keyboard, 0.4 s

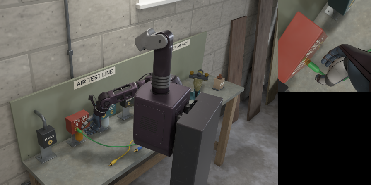R -256 946 1300, -73 51 -45, 27 82 50, 30, tips 12 18 104, 18 60 105, 3 61 105, -11 61 102, -23 63 92. Base. Camera 1096, 2 48 88, 100 -3 0

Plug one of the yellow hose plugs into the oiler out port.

> d24 r19 s40 i1 e4 j3
